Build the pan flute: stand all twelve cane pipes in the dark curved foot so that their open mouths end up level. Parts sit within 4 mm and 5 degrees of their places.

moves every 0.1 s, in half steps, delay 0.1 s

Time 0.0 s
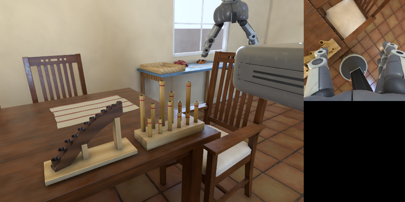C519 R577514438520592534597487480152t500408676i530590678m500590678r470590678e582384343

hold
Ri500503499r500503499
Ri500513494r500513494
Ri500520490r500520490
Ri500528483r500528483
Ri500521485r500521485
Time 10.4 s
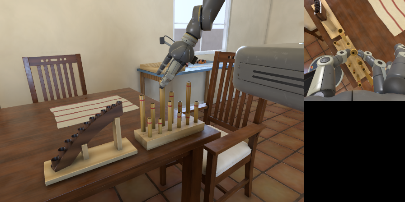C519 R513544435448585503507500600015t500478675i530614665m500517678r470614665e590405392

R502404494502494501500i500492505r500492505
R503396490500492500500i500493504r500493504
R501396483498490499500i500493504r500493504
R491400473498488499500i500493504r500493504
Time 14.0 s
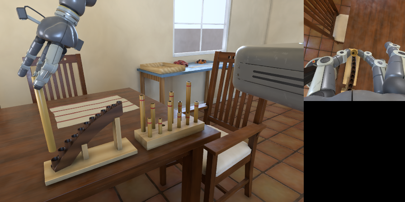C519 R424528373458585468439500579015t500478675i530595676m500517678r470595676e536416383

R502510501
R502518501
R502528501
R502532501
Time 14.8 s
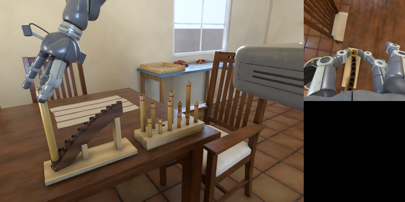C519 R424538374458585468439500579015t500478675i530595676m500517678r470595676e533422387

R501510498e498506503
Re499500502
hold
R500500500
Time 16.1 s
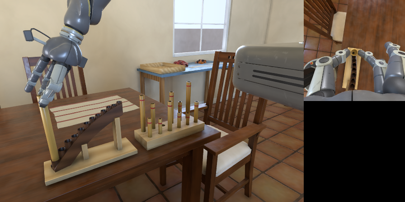C519 R425539374457585470442500581022t500475676i530595676m500521678r470595676e534421386

R545476527500516500500i500517490m500507500r500517490
R568486543500520500500i500516489r500516489
R585494554500520500500i500513490r500513490
R591500559500520500500i500509493r500509493
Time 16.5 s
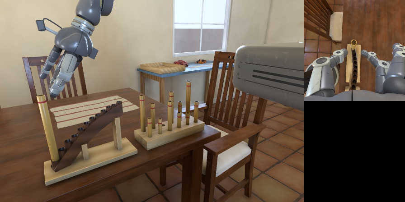C519 R434533380454585475452499588038t500468676i530615665m500530678r470615665e542413385

R593504560498520499500
R591504559498520499500i500504496r500504496
R593504560500522500500i500502498r500502498
R591506559500522500500i500502498r500502498
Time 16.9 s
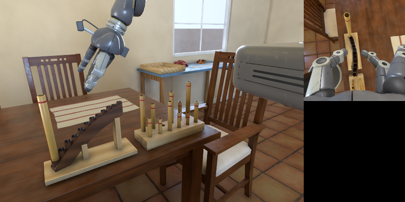C519 R454534393450585483467499594038t500468676i530623658m500530678r470623658e558407388

R591506559498522499500i500503497r500503497
R590506557498522499500
R591506559501522498500
R591506559500522500500
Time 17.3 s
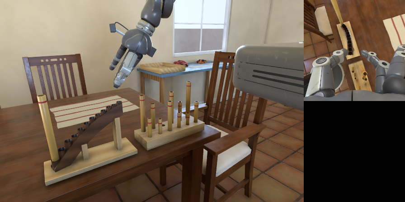C519 R477535409448585493486499599038t500468676i530622659m500530678r470622659e577403389

R591506559498524499500
R591506559498522499500
R591504559500522500500
R591504559500522500500
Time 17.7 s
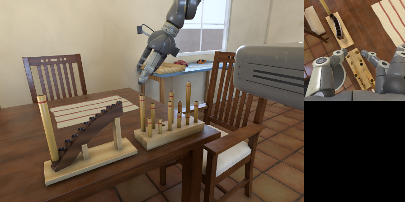C519 R498536422447585502504500600038t500468676i530622659m500530678r470622659e592402388

R591504559501520498500
R591506559501520498500
R590504560500520500500
R588504559500518500500
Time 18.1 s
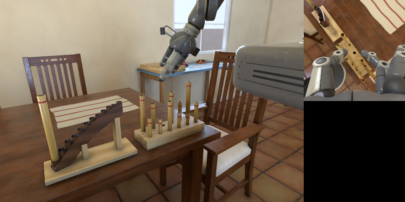C519 R516537434448585510518499598038t500468676i530622659m500530678r470622659e601402387

R588506556500518500500
R577508550498516499500
R565510543498514499500
R548512533
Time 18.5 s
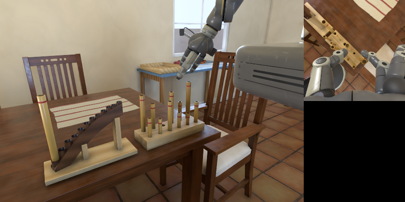C519 R535538447450585516531500595038t500468676i530622659m500530678r470622659e610404386

R533510523
R520512513
R511512506
R505506504
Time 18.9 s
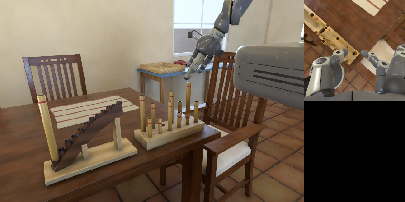C519 R543541452450585517534501594038t500468676i530622659m500530678r470622659e614407388

hold
hold
hold
R498514499t500505500i500502498m500494500r500502498
R497528500
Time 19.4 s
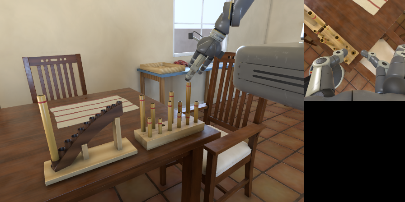C519 R544542453450585518534500594038t500468676i530622659m500530678r470622659e614407388

R499536502m500494500
R500536500t500505500i500503497m500494500r500503497
R500530500t500505500m500494500
R500520500m500494500
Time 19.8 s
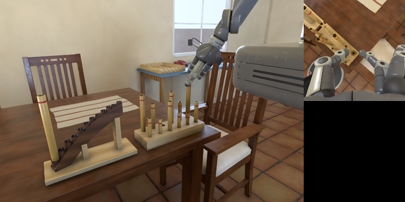C519 R543550453450585517534501594025t500474676i530621660m500522678r470621660e616413395

R500510500t500505500m500494500
Rt500505500m500494500
Rt500502499m500496498
Rt500506498i500501499m500488495r500501499
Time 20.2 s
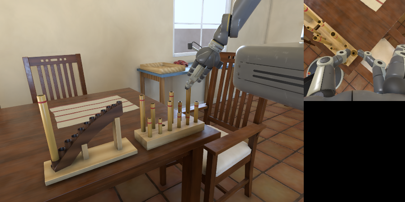C519 R543552453450585518534500594017t500478676i530621661m500518679r470621661e617414395

R500502500t500511495i500497502m500480490r500497502
Rt500514494i500494505m500478490r500494505
R500496500t500514495i500494505r500494505
R500478500i500495503r500495503
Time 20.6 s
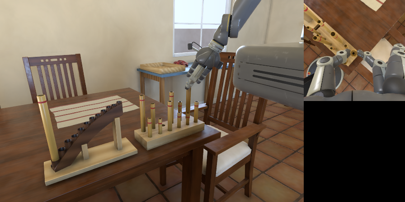C519 R543552453450585518534500594014t500478675i530614666m500516678r470614666e617414396

R501454498i500496503r500496503
R501426496500498500500i500496503r500496503
R501408493500494500500i500495503r500495503
R501400483500488500500i500498501r500498501
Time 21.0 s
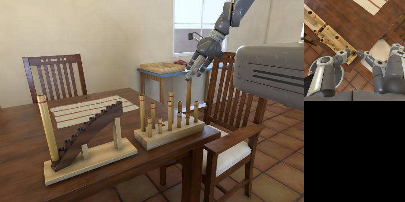C519 R544540452450585517533500594014t500478675i530609670m500516678r470609670e614407389

R498402470500484500500e486450423
R485408458500484500500i500497501r500497501
R470418451499482502500
R451430446499480502500i500495503r500495503
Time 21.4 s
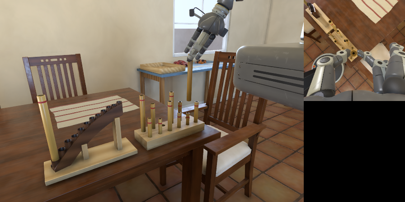C519 R542518444449585513522499597014t500478675i530605672m500516678r470605672e609395371

R437440444499482502500i500494503r500494503
R428450446499482502500
R419458447499482502500
R415464449499484502500i500497501m500479491r500497501
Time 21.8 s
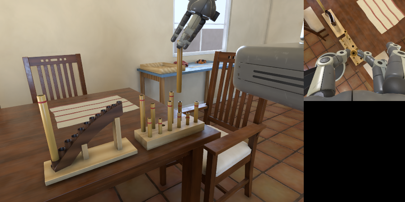C519 R525505431448585504507499600014t500478675i530598675m500516678r470598675e598388357

R413470452500484500500i500497501r500497501
R410476453500484500500
R409480457499484502500
R408484459499482502500
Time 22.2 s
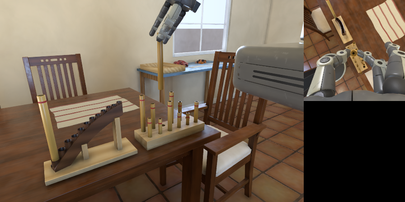C519 R507499421448585499497499600014t500478675i530595676m500516678r470595676e592386354

R406488457499482502500
R406494457499482502500e488514544
R406498457500482500500e482516549
R408502456502482501500e473518550
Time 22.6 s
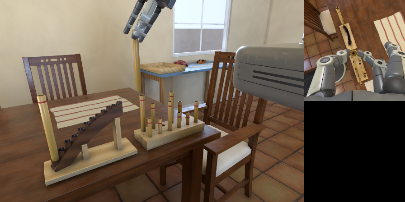C519 R484497410449585490481500598014t500478675i530595676m500516678r470595676e587390365

R407506453502480501500
R410514453499478502500
R413522452499478502500
R417530450502478501500
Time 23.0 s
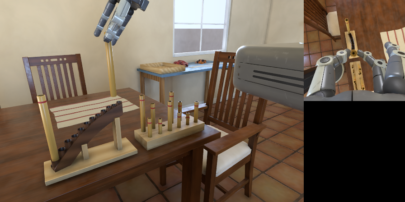C519 R464501399451585481465501594014t500478675i530595676m500516678r470595676e577396377

R419536447502478501500
R421544448502478501500
R426550452502480501500
R428552456499482502500
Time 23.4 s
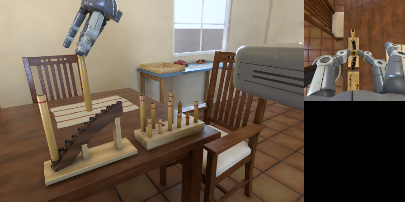C519 R448509388455585474451500587014t500478675i530595676m500516678r470595676e566402384

R431554459499484502500
R441552469502490501500
R454546477502494501500
R470534484
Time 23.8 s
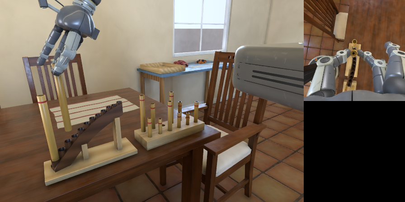C519 R433521380458585469442500581014t500478675i530595676m500516678r470595676e550413390

R482528494
R490522497
R494516498
hold
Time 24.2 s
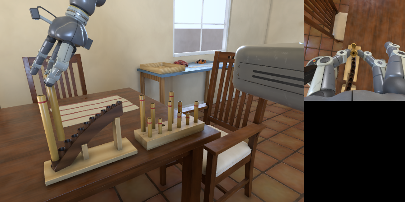C519 R429527378458585469441500581014t500478675i530595676m500516678r470595676e543418391

hold
hold
hold
R498504496
R495508494
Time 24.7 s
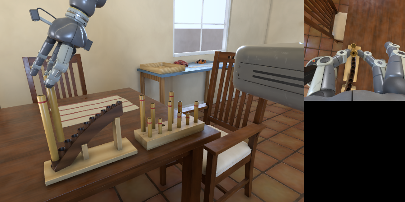C519 R429527378458585469441500581014t500478675i530595676m500516678r470595676e543418391

R495510496
R499510502
R502516501
R502526501
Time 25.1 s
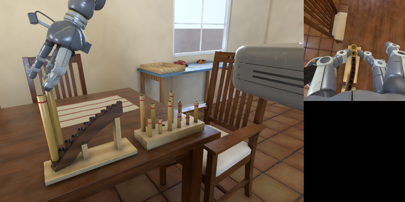C519 R428530377458585469441500581014t500478675i530595676m500516678r470595676e542420392

R502530501
R502530501
R503528500
R503528500
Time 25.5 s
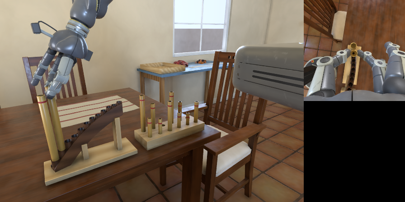C519 R428536377458585469441500581014t500478675i530595676m500516678r470595676e540423393

R500520500
R500510500
R500504500
hold
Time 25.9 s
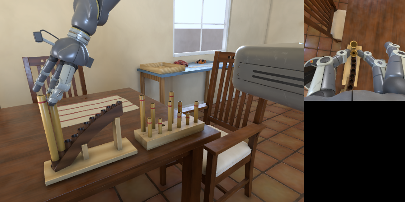C519 R428540378458585469441500581014t500478675i530595676m500516678r470595676e539425394

hold
R500502500500502500500t500507497m500489496
R503500500500504500500t500499500m500499500
R503500500500504500500t500498500m500501500
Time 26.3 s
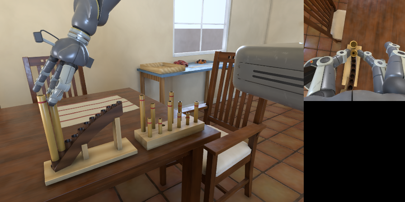C519 R428540378457585470442500581014t500478675i530595676m500516678r470595676e539425394

R500496500500504500500t500497500m500502500
R498480499t500497500m500503500
R503466502500504500500t500492500i500508496m500510500r500508496
R520468513500508500500t500492500i500519490m500511500r500519490e528476497
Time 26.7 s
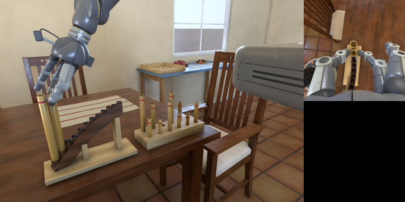C519 R429539377456585471444500583020t500475675i530595676m500519678r470595676e540423393

R540480526500510500500t500495500i500520488r500520488
R562498544500514500500i500516489r500516489
R578510556500518500500t500499500i500510491r500510491
R586516559500518500500i500512490r500511490
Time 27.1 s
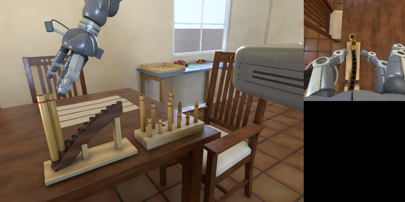C519 R437535383454585475451499587037t500469676i530614666m500529678r470614666e548417393

R587518560500518500500
R586520559500520500500i500507494
R586520559498520499500r500508492
R586518559498520499500r500508493
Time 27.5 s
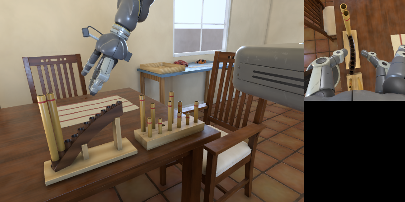C519 R458539399450585483467499594038t500468676i530624657m500530678r470619662e566413397

R587516560500520500500r500505496
R586516559500518500500r500505496
R583514557500516500500r500501499
R572514551500514500500
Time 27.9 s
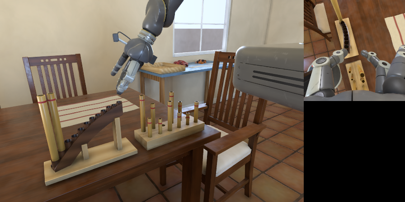C519 R478543412448585490481499598038t500468676i530624657m500530678r470625657e581413400

R560512544498510499500r500501499
R547512531500508497500
R531512522
R517512514500502500500
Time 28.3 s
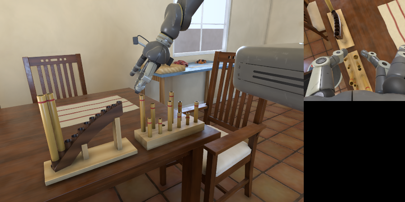C519 R489545421447585494488500599038t500468676i530624657m500530678r470623658e588413401

R511510509
R506506505
hold
hold
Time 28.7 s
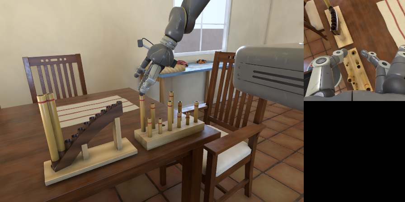C519 R492547423447585494489500599038t500468676i530624657m500530678r470623658e590415402

R498514499t500504500m500496500r500501499
R497528500m500495500
R497536500t500504500m500495500
R500536500t500504500m500495500r500502498
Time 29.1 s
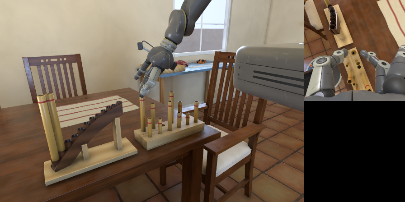C519 R492551423447585494489500599032t500471676i530624657m500526678r470623659e589419406

R503530500t500504500m500495500
R500520500t500504500m500495500
R498510499t500504500m500495500
R500504500t500504500m500495500
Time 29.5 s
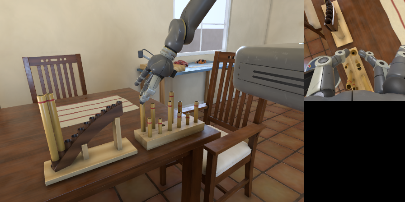C519 R492557423447585494489500599022t500475675i530624657m500520678r470622659e588422408

Rt500504500m500495500
Rt500504500m500495500
Rt500504499i500499501m500493497r500501498
Rt500508496i500496504m500485493r500498502
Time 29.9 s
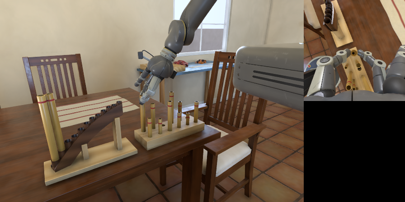C519 R492557423447585494489500599016t500478676i530624657m500517679r470622659e588422408

R500496500t500513495i500491507m500478490r500494505
R500478500t500513495i500491507m500480491r500493506
R500456500t500513495i500492506m500479491r500492506
R498430499500498500500i500492506r500493505
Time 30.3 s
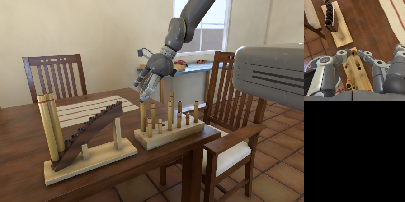C519 R492554423447585494489500599014t500479675i530616664m500516678r470615665e588420407

R495408496500494500500i500492505r500496503e520448452
R488400493500492500500i500492505e517450450
R481400492500492500500i500492505e510456452
R472402491500490500500i500492505r500500499
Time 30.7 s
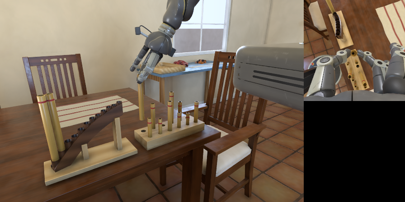C519 R489531422448585493484499599014t500479675i530605671m500516678r470608670e592407394

R465406486500488500500
R459410481498486499500r500499500
R451416475497486500500i500499500r500493504
R440430466499484502500
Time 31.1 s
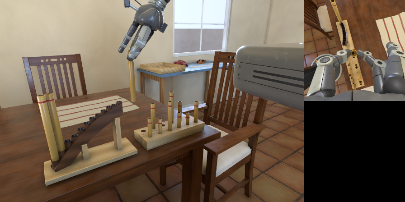C519 R480511417449585487475500597014t500479675i530599675m500516678r470606671e589400385

R430446456500482500500i500499500r500493504
R422472447500480500500i500497501r500496502
R419498442499482502500
R420520443499484502500i500497501r500498501
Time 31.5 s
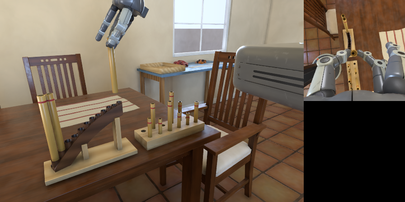C519 R466504407452585481463500593014t500479675i530597675m500516678r470599675e582400385

R425532444500486500500
R427542443502488501500
R429548445500488503500e439536526
R435552447499488502500e438540525
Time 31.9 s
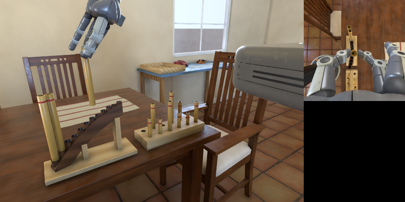C519 R449512394454585475453500588014t500479675i530595676m500516678r470598675e568406390

R440554453502490501500e438538518
R450550461502494501500
R462546470502496501500
R478538483
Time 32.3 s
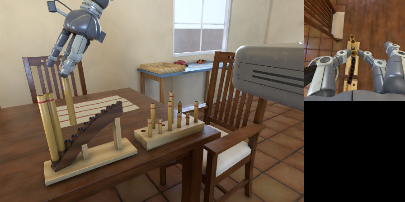C519 R435524383456585472446500584014t500479675i530595676m500516678r470598675e551416394

R489532489
R493522492
R497516498
R500508500
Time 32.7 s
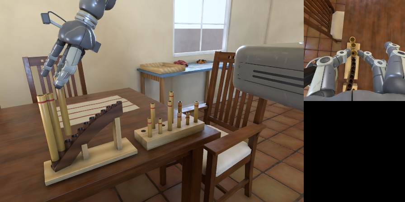C519 R433530382456585472446499584014t500479675i530595676m500516678r470598675e548419395

hold
hold
hold
R496504499
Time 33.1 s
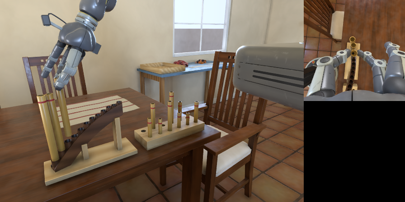C519 R433530382455585472446499584014t500479675i530595676m500516678r470598675e548419395

R493508499
R494508498
R498508499
R503518500
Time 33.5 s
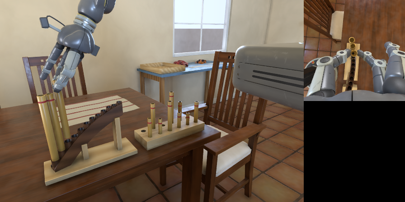C519 R432532381456585472446499584014t500479675i530595676m500516678r470598675e547420395

R502530501
R500534500
R500530500
R503520500
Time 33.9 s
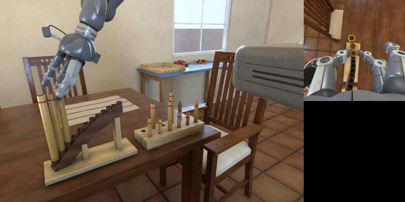C519 R432538381456585472446499584014t500479675i530595676m500516678r470598675e545423397

R502512501
hold
hold
hold
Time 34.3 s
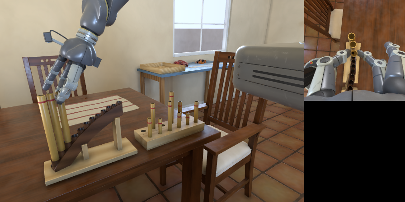C519 R433541382455585472446499584014t500479675i530595676m500516678r470598675e544424398

R500498500500502500500t500511496m500483493r500499500
R500498500500504500500t500504499m500494498
R501498498500504500500t500499500m500501500r500501500
R503494500500504500500t500498500m500502500r500501500
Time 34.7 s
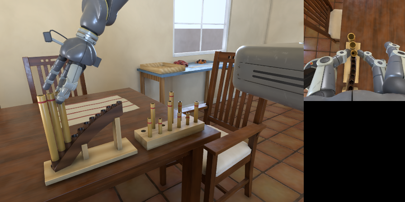C519 R432540382455585473448499585015t500478675i530595676m500517678r470597676e544424397

R502482501t500497500m500502500
R503470502500502500500t500496500m500503500
R517470511500508500500t500490500i500513493m500511500r500512493
R537480521500514500500t500492500i500520489r500515491
